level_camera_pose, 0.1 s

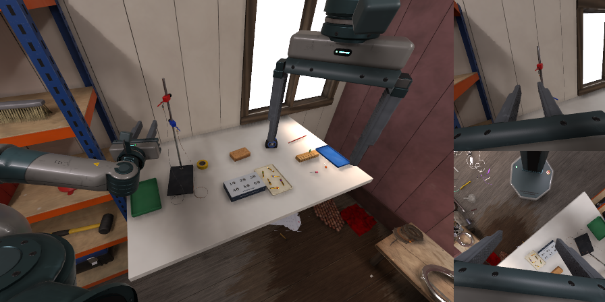R 148 205 273, 0 100 0, -88 0 47, 128. L -281 361 592, -9 0 100, 100 0 9, 40. Camera 756, 0 63 78, 100 0 0
R537551318500600500412500547128 L430590398491500600600500509040

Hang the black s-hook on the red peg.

done
